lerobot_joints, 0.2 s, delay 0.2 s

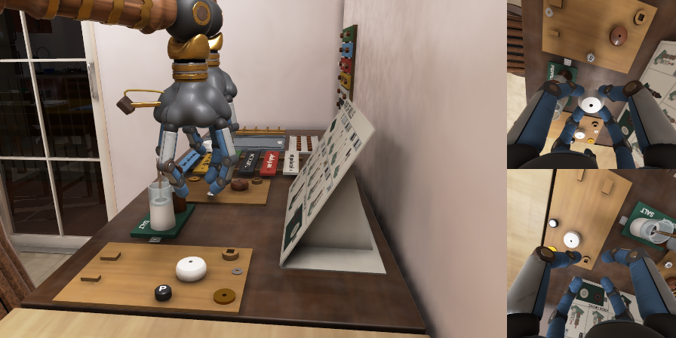R joints 41 60 -96 90 59 -84 -15, 681 -159 162, 0 1 -100, 39 92 0, 60, tips 0 -39 179, 39 0 179, 0 40 179, -40 0 178. L joints 26 82 -118 92 78 -63 -49, 656 73 175, 1 0 -100, 50 87 0, 44, tips 0 31 179, 32 0 179, 0 -33 179, -32 0 179. Torso joints 563. Base. Camera 862 -802 390, -11 95 -30, 99 11 -1
{"right_j1.pos": 41.0, "right_j2.pos": 59.5, "right_j3.pos": -96.4, "right_j4.pos": 89.8, "right_j5.pos": 59.5, "right_j6.pos": -84.1, "right_j7.pos": -14.9, "right_grip.pos": 31, "right_thumb_x.pos": 0.0, "right_thumb_y.pos": -39.3, "right_thumb_z.pos": 178.6, "right_index_x.pos": 39.4, "right_index_y.pos": 0.0, "right_index_z.pos": 178.9, "right_middle_x.pos": 0.2, "right_middle_y.pos": 40.1, "right_middle_z.pos": 178.8, "right_ring_x.pos": -40.0, "right_ring_y.pos": -0.2, "right_ring_z.pos": 178.4, "left_j1.pos": 26.4, "left_j2.pos": 81.5, "left_j3.pos": -117.8, "left_j4.pos": 92.5, "left_j5.pos": 78.4, "left_j6.pos": -62.8, "left_j7.pos": -48.5, "left_grip.pos": 23, "left_thumb_x.pos": 0.0, "left_thumb_y.pos": 31.3, "left_thumb_z.pos": 178.7, "left_index_x.pos": 32.1, "left_index_y.pos": -0.3, "left_index_z.pos": 178.6, "left_middle_x.pos": -0.5, "left_middle_y.pos": -32.7, "left_middle_z.pos": 179.1, "left_ring_x.pos": -32.0, "left_ring_y.pos": 0.3, "left_ring_z.pos": 178.7, "t1.pos": 562.6, "forward.pos": 0.0, "left.pos": 0.0, "turn_left.pos": 0.0}

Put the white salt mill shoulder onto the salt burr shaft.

{"right_j1.pos": 42.2, "right_j2.pos": 59.9, "right_j3.pos": -97.8, "right_j4.pos": 77.3, "right_j5.pos": 61.3, "right_j6.pos": -76.6, "right_j7.pos": -31.2, "right_grip.pos": 31, "right_thumb_x.pos": 0.0, "right_thumb_y.pos": -39.3, "right_thumb_z.pos": 178.7, "right_index_x.pos": 40.2, "right_index_y.pos": 0.0, "right_index_z.pos": 178.2, "right_middle_x.pos": 0.2, "right_middle_y.pos": 40.6, "right_middle_z.pos": 178.7, "right_ring_x.pos": -40.1, "right_ring_y.pos": -0.2, "right_ring_z.pos": 178.4, "left_j1.pos": 21.9, "left_j2.pos": 83.2, "left_j3.pos": -115.1, "left_j4.pos": 100.1, "left_j5.pos": 77.9, "left_j6.pos": -66.8, "left_j7.pos": -37.5, "left_grip.pos": 15, "left_thumb_x.pos": 0.0, "left_thumb_y.pos": 20.3, "left_thumb_z.pos": 173.5, "left_index_x.pos": 17.0, "left_index_y.pos": -0.1, "left_index_z.pos": 171.6, "left_middle_x.pos": 0.5, "left_middle_y.pos": -16.6, "left_middle_z.pos": 171.7, "left_ring_x.pos": -16.9, "left_ring_y.pos": 0.2, "left_ring_z.pos": 171.7, "t1.pos": 562.4, "forward.pos": 0.0, "left.pos": 0.0, "turn_left.pos": 0.0}
